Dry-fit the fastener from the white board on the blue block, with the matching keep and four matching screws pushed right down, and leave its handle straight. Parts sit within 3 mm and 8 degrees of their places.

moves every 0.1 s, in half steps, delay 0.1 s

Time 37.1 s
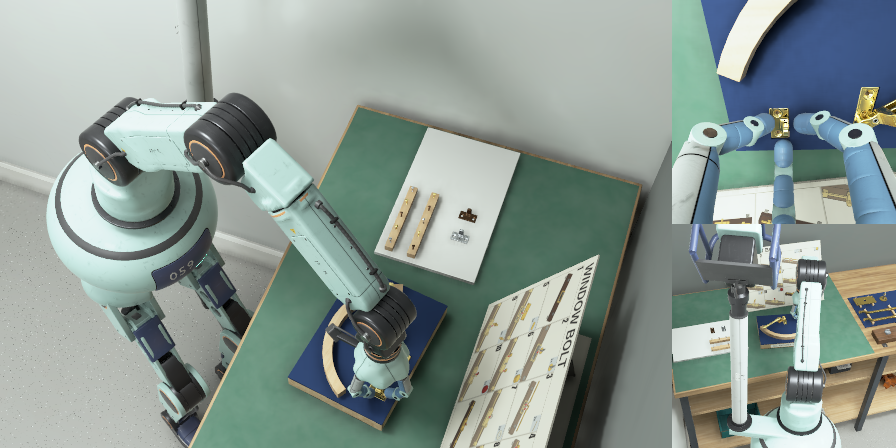C556 R511874415499600500587500549020t500482646i516510646m484509646e457761460

R502440518500498500500t500503499i496497499m504498499
R508440538t500502500i498498500m502499500
R517462565500496500500t500503499i497498499m503499499
R524490590500494500500t500499501i501500501m499501501
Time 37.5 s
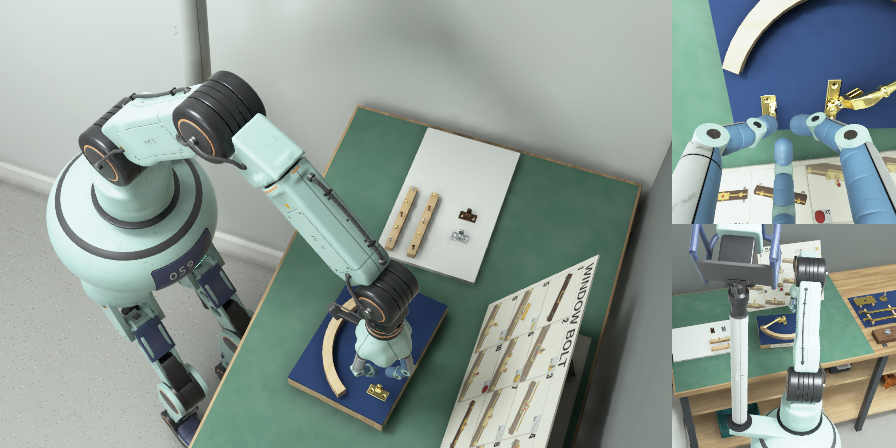C556 R513862421500600500587500550014t500485646i513508646m487507646e454755465

R526502600500494500500t500502499i496498498m503498499
R526502600500494500500t500499501i501501501m499500501
R525504599502494499500
R525504599502496499500i502501501m499501501
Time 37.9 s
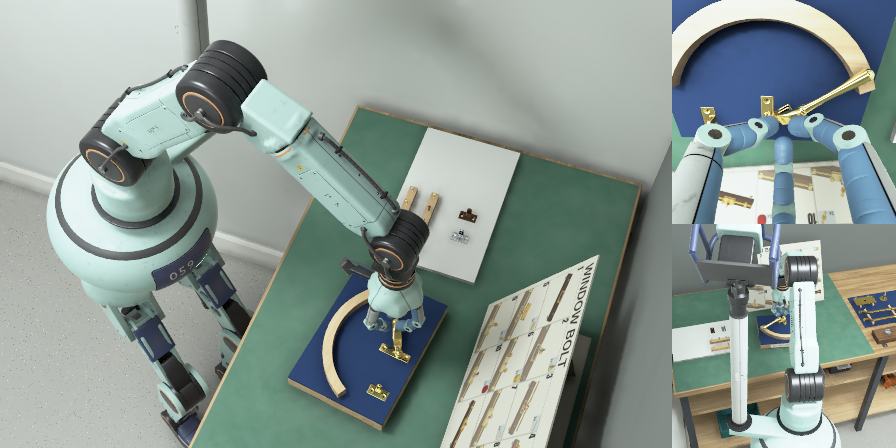C556 R518862442500600499584501554012t500485646i512507646m488507646e455750475

R525506599502496499500
R525510599502494499500
R526512596501494502500
R524514597501494502500
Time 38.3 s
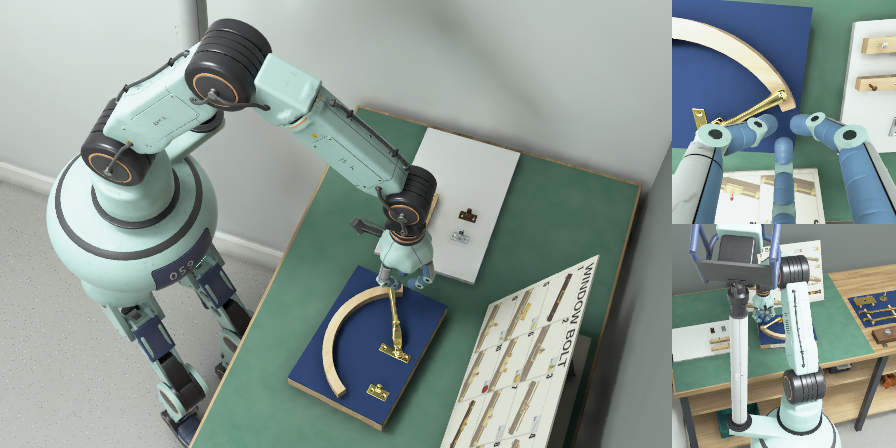C556 R525864467500600499582501558014t500484647i513508647m487508647e458748485

R525516599502494499500
R525516599502494499500
R523516593
R521518582502496499500
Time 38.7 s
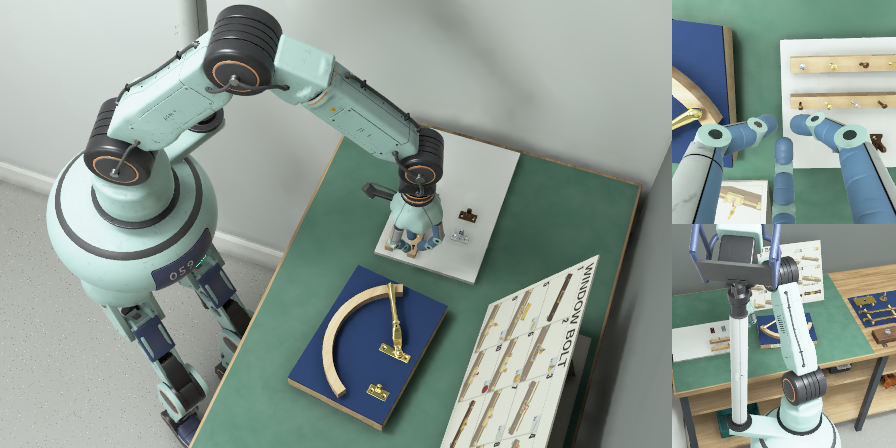C556 R529867486500600500579500561014t500484647i513508647m487508647e461749492

R514524553502496499500
R508528526
R503518508
hold
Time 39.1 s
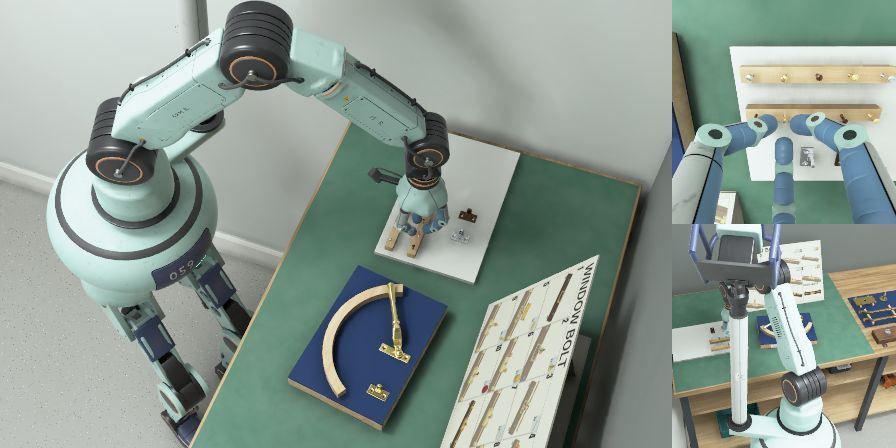C556 R532873496500600500578500562014t500484647i513508647m487508647e466753497

hold
hold
hold
R502508499
R502516499
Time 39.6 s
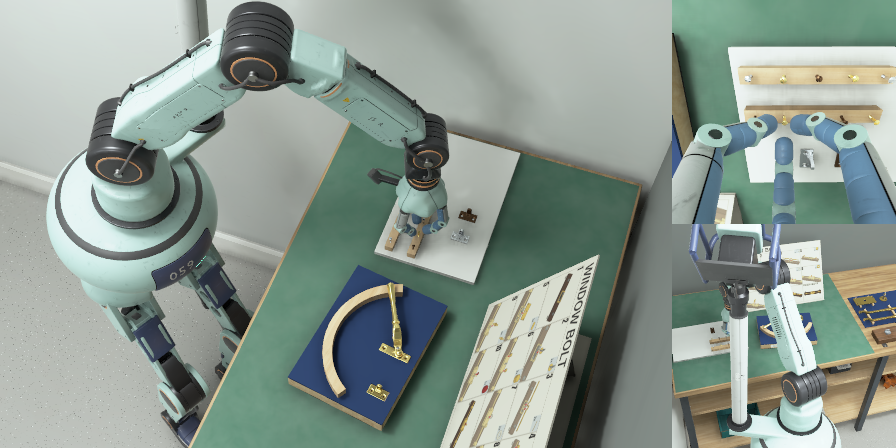C556 R532873496500600500578500562014t500484647i513508647m487508647e466753497

R503520501
R501518502
R500514500
R499512498
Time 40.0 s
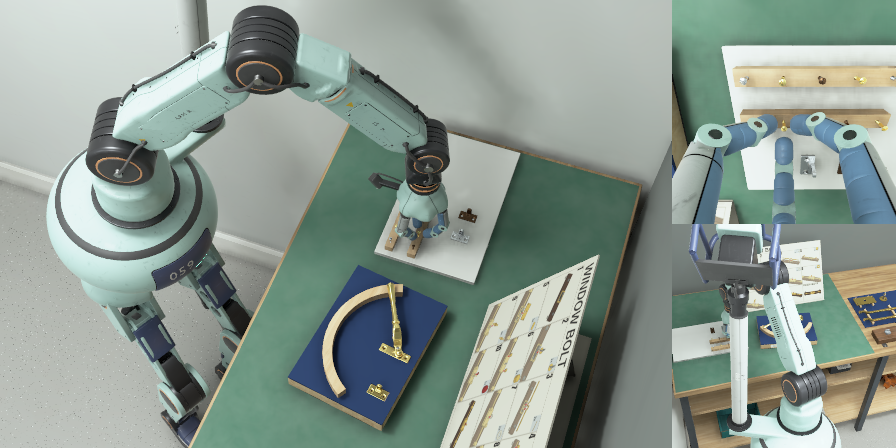C556 R533877496500600500578500562014t500484647i513508647m487508647e468755497

hold
hold
Rt500506500i496498500m504498500
hold
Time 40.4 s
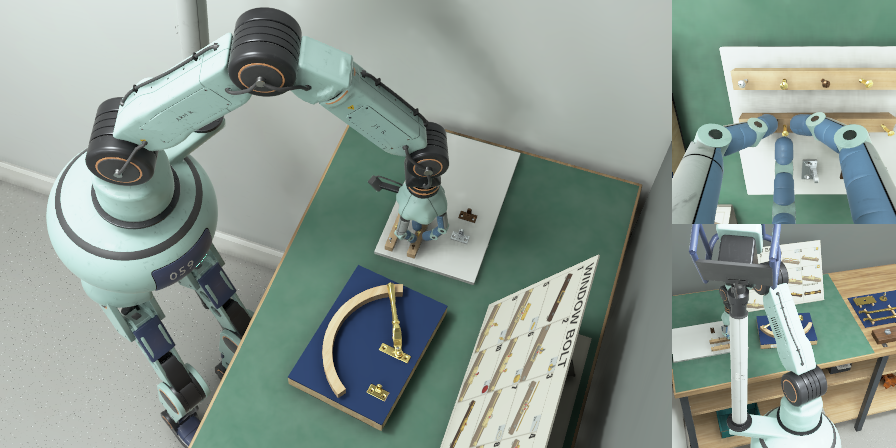C556 R532878496500600500578500562014t500485647i513508647m487508647e469755497

Ri496497500m504497500
Rt500503498i496497498m504497498
Rt500504498i495497497m505497497
Rt500500501i499500500m501500500
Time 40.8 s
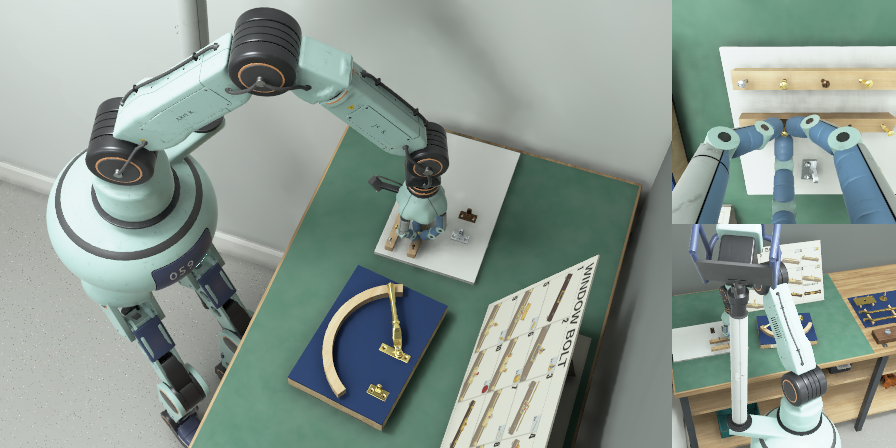C556 R532878496500600500578500562003t500491646i509505646m491505646e469755497

Rt500499501i501501501
Rt500501499i498499499m502499499
Rt500503498i496498498m504498498
Rt500502499i497498499m503498499
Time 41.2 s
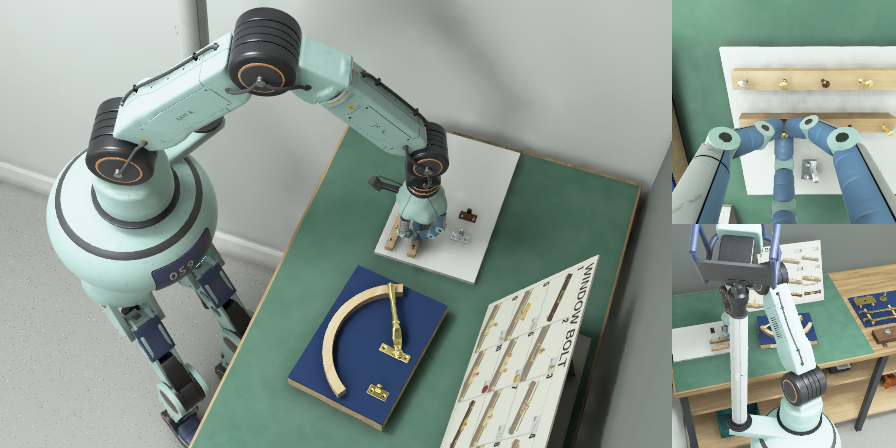C556 R532878496500600500578500562001t500492646i508504646m493504646e469755497

R500496500
R500480500i497498499m503498499
R499464496t500502499
R496456472i498499499m502499499
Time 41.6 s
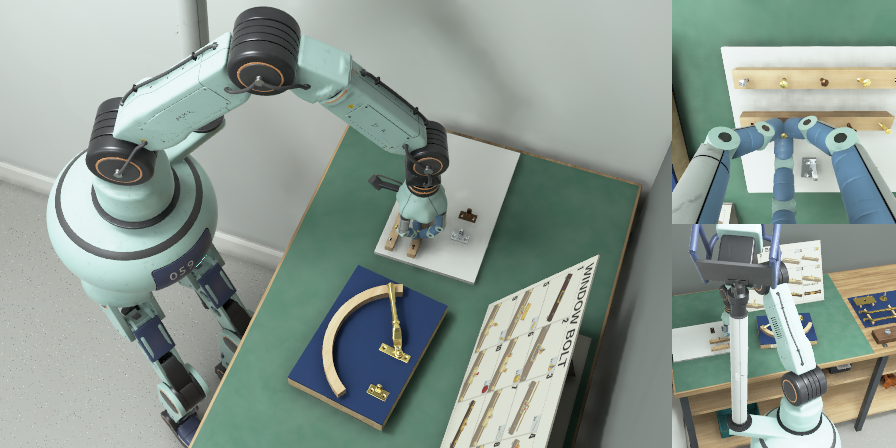C556 R533875496500600500578499562000t500492646i507504646m493504646e467753497

R492456445500504500500t500501500i499500500m501500500
R488464421
R488472407498506501500
R487478398498506501500i499500499m500500499
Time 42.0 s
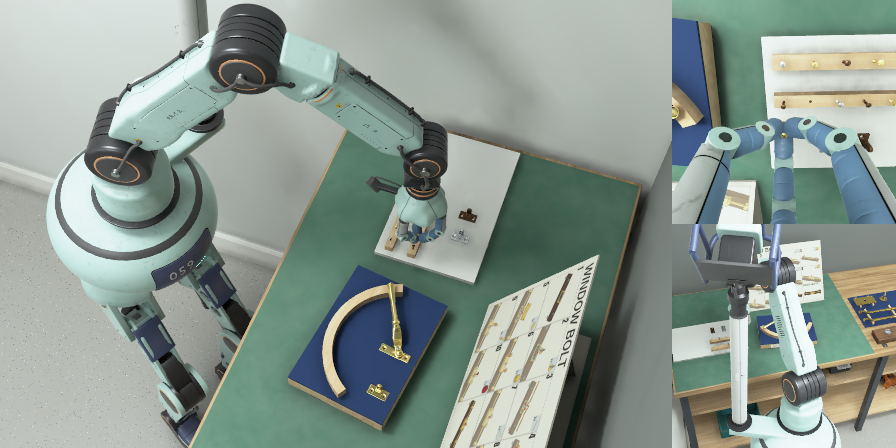C556 R531866483501600500580499560001t500491646i508504647m493504647e461750490

R486482396500506500500t500500499i500500499
R484486397500506500500
R487490398498506501500
R487494398498506501500t500502500i498499499m502499499
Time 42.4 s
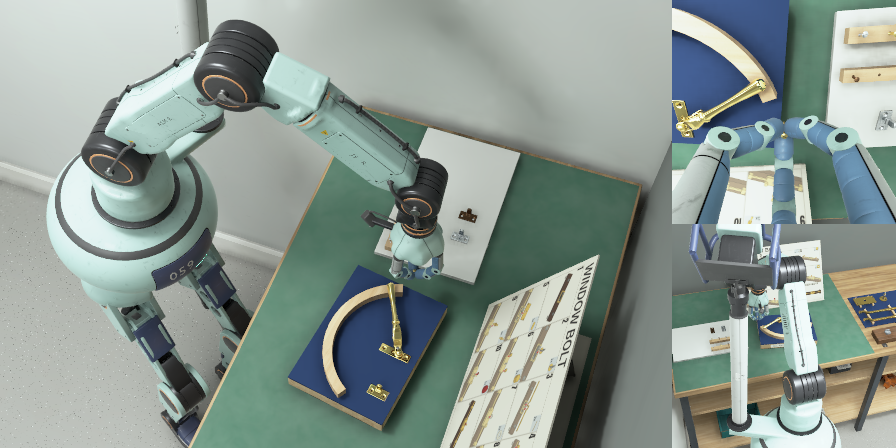C556 R527863460500600500583499556002t500491646i508505646m492504646e459751481

R487496398500506500500i497498499m503498499
R486496401500506500500t500503499
R488502410498506501500i497498499
R490518432t500501499i498499499m502499499
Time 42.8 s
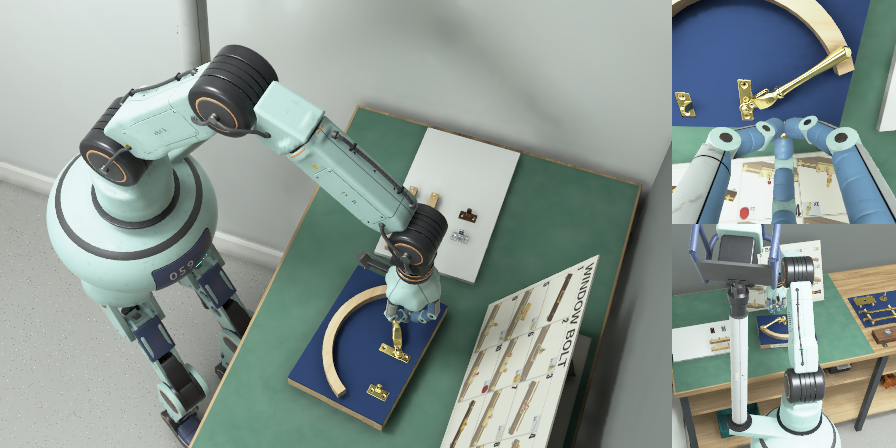C556 R524862438500600501585500553000t500492646i507504646m493504646e459755472

R495534460497502499500
R498540482i499500500m501500500
R499536496
R501522502500500500500t500501500
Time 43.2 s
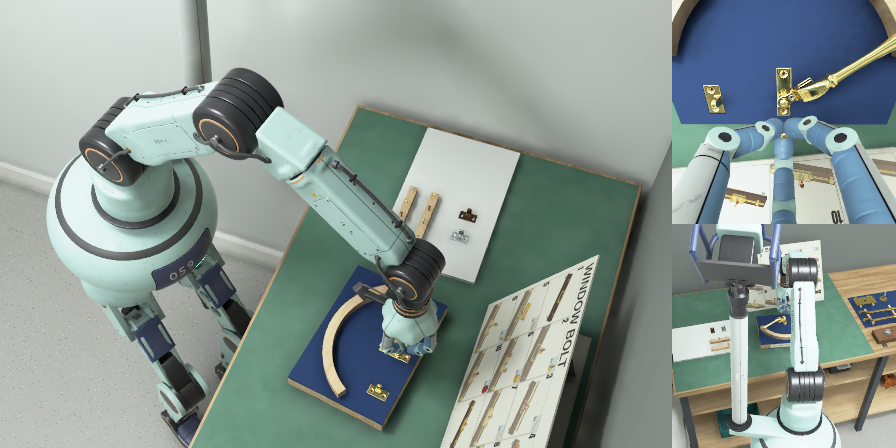C556 R523869430500600500586500551001t500492646i508504646m493504646e461759468

R501506502t500500501i499500499m500500499
hold
hold
R500504500i500499500
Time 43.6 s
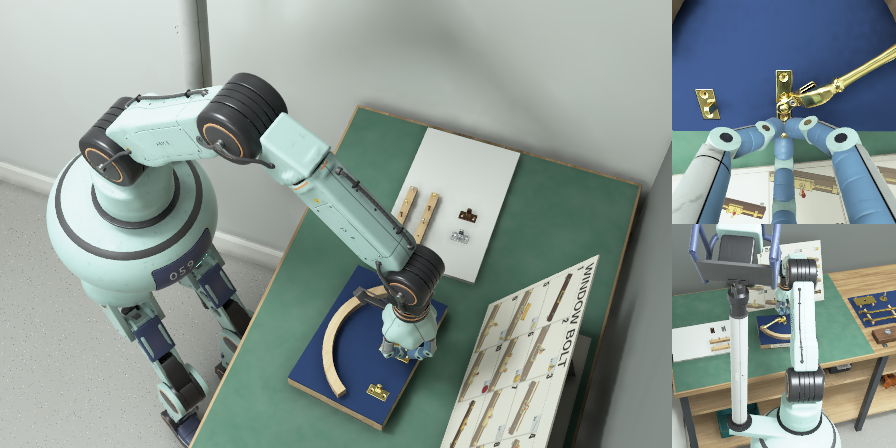C556 R523871430500600500586500551001t500491647i508505646m492505646e461759468

R499510498t500500499
R499512498
R500510500
R500510500t500501500m501499500
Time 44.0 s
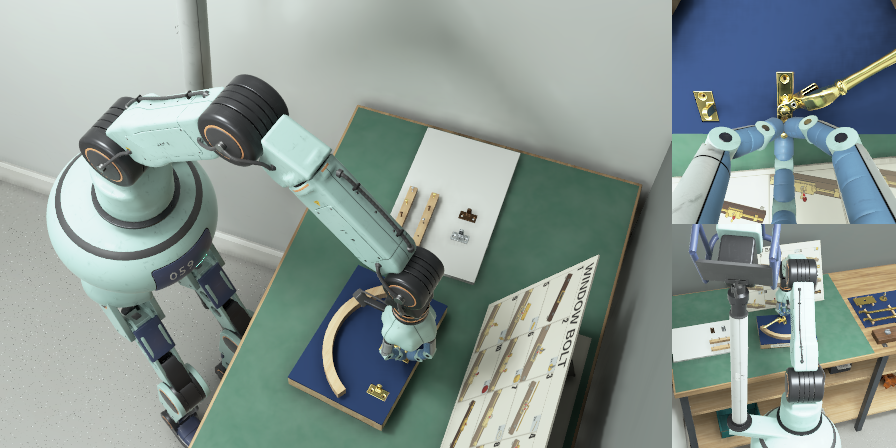C556 R523872430500600500586500551002t500491646i508504646m492505646e462760468

R500508500t500502499i498499499m502499499
R500504500t500500499i500500499m501500500
Rt500496500i503502500m497502500
Rt500493501i505504501m494503501
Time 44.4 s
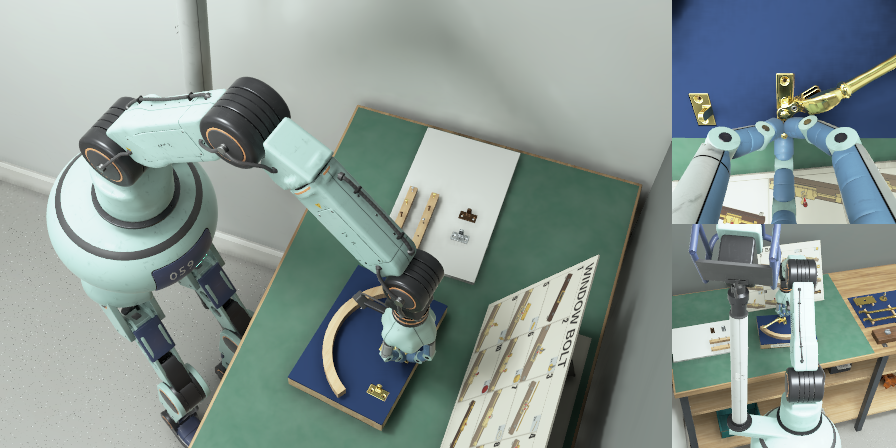C556 R523874430500600500586500551001t500491646i508504646m493504646e462761467

Ri505503501
hold
hold
hold
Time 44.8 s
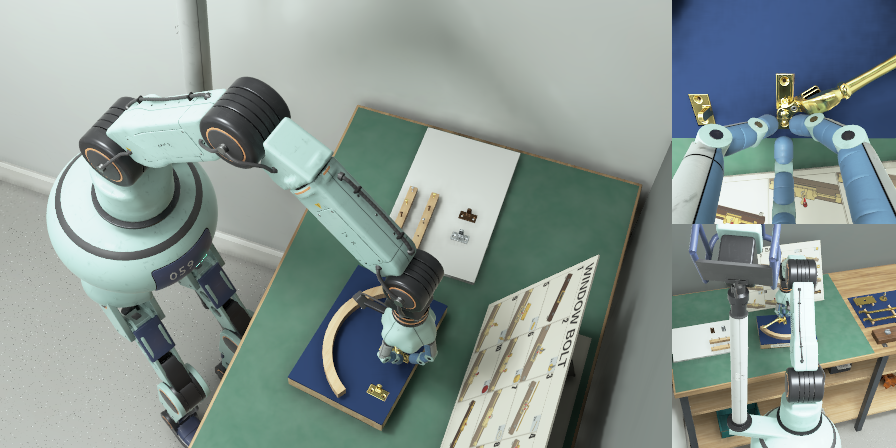C556 R523874430500600500586500551014t500485647i513507647m487507647e462761467

R501500497t500506500i495498500m505498500
R501500494
R502500492t500506500i495497500m505497500
R503500491t500506500i495497500m505497500
R503504493t500506500i495497500m505497500
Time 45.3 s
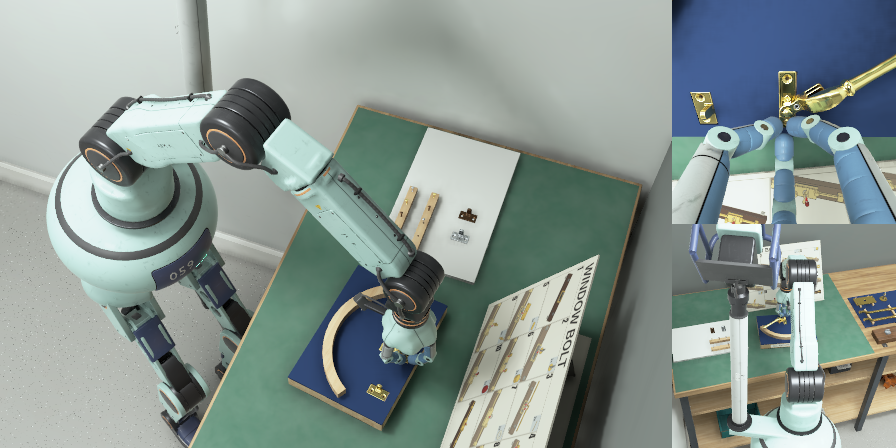C556 R523874429500600500586500551003t500491647i508505647m492505647e463762467

R501508494t500502499i497498499m503498499
R501508497t500506497i493496496m507496496
R500506500
R500504500
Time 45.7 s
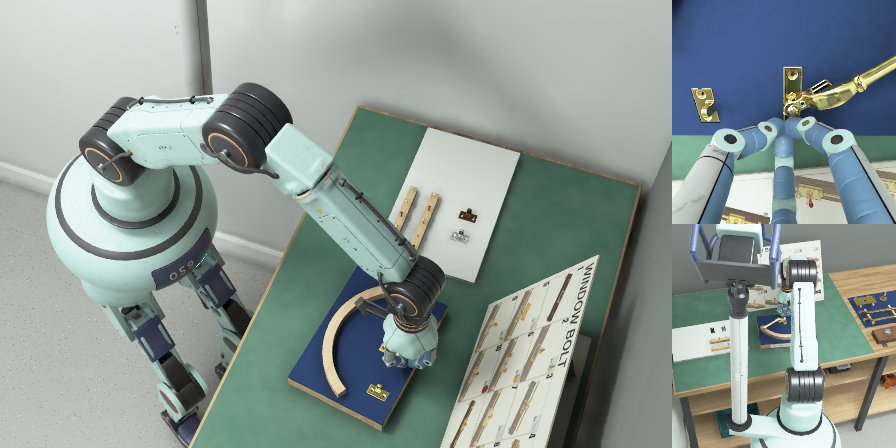C556 R524875428500600500586500551000t500493647i507504647m493504647e463762466

Ri494496497
hold
hold
hold
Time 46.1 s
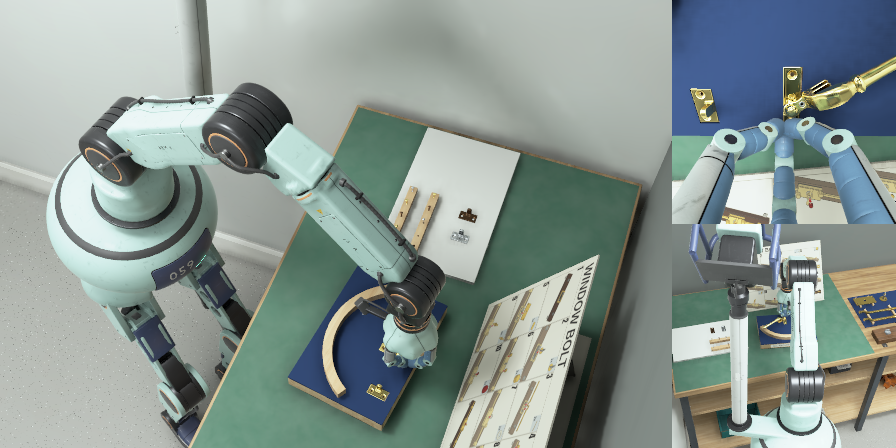C556 R524875428500600500586500551000t500493647i506504647m494504647e463763466

hold
hold
R500500500i494497497
R500480500
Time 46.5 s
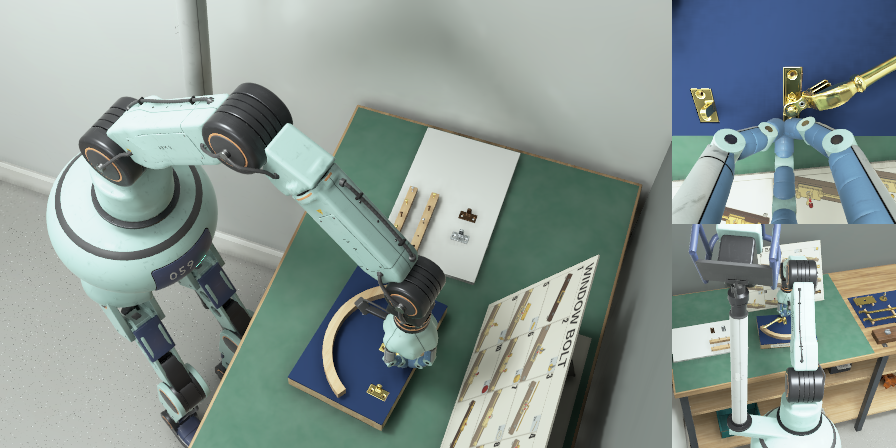C556 R524875428500600500586500551000t500493647i506504647m494504647e463763466

R499458503t500505498
R499438517t500501498i497498498m503498498
R498436537500498500500t500495499i503502499m497502499
R497460567500496500500t500491499i507504499m493504499
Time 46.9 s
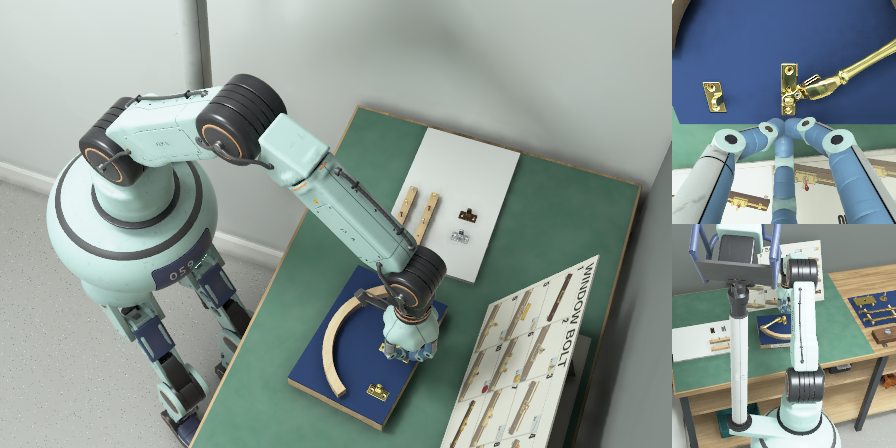C556 R524865430500600500586500552000t500492647i507504647m493504647e459756470

R499488592500496500500
R498502605500494500500
R496504606501494502500
R497506603501494502500i501500500m499500500
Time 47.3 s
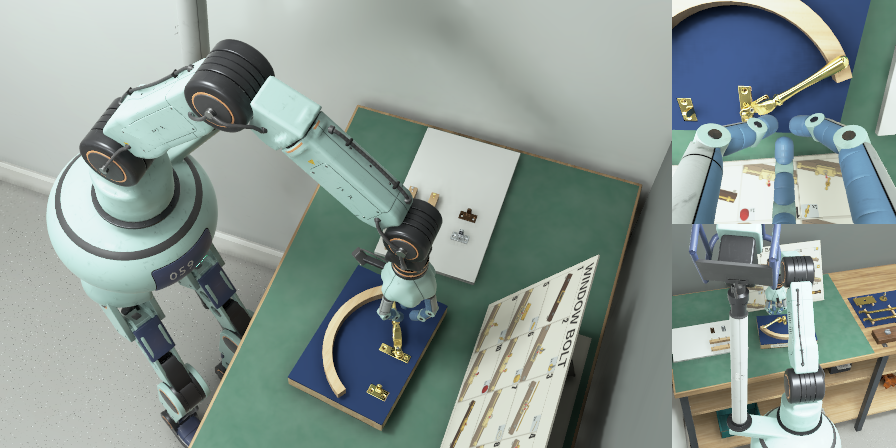C556 R523862450500600499584500555014t500484646i513508646m487508646e457749480

R497508603
R497510603502496499500
R499514602502494499500
R497518600501494502500
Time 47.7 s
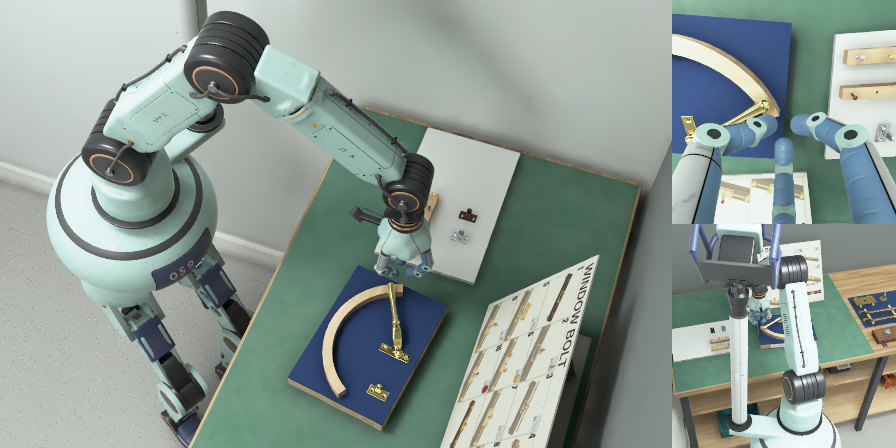C556 R523864473500600499582500558015t500484646i513508646m486508646e456746489

R496518599501494502500
R497520596502494499500
R497520586502496499500
R500526558
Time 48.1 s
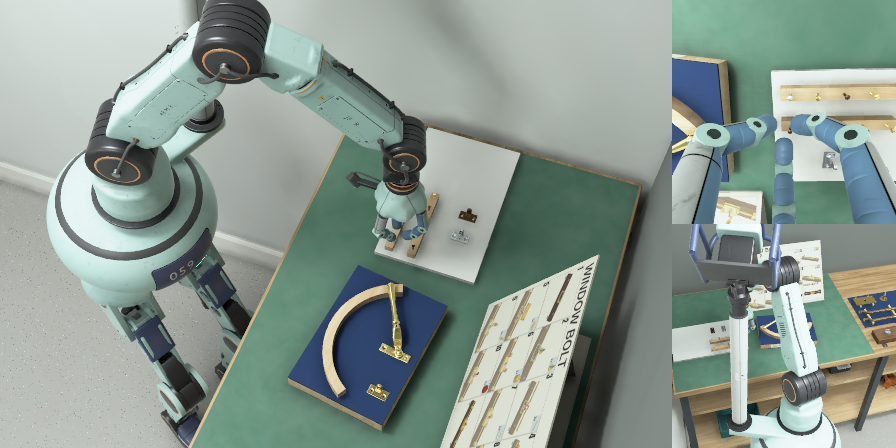C556 R522868492500600499579500561015t500484646i513508646m486508646e458746495

R501530526
R500520507
hold
R498500501500498500500
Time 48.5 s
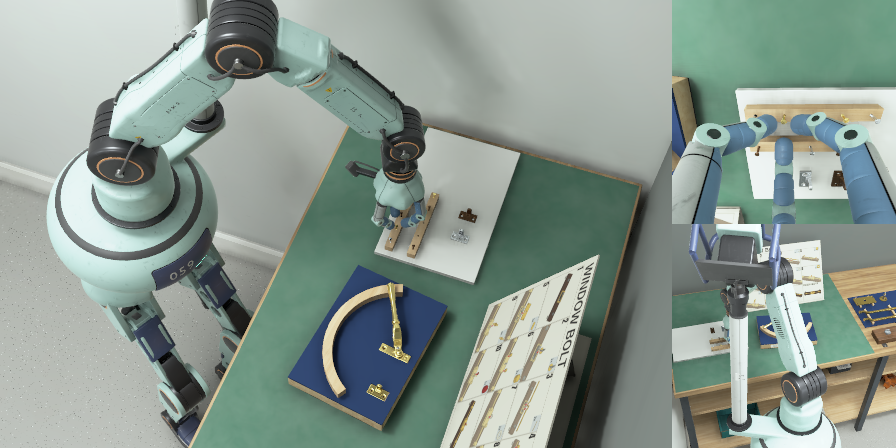C556 R522873500500600500579500562015t500484646i513508646m486508646e461748498

R500500500
hold
R500508500
R500514500
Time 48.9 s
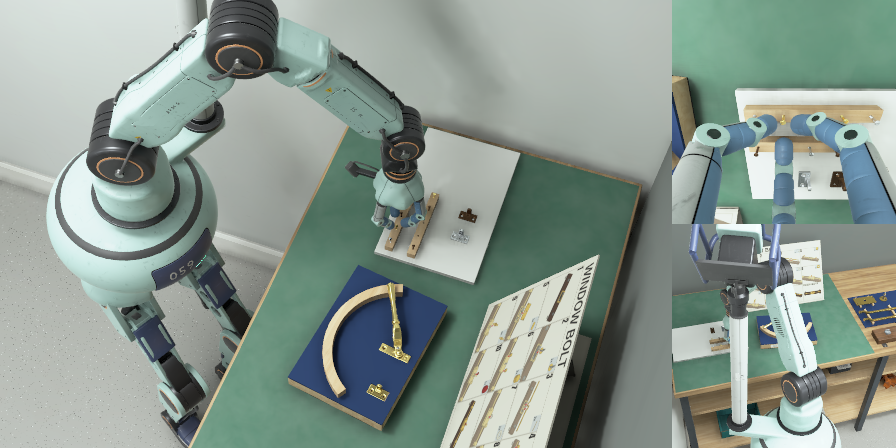C556 R522873500500600500578500562015t500484646i513508646m486508646e461748498

R500518500
R500518500
R500516500
R500512500
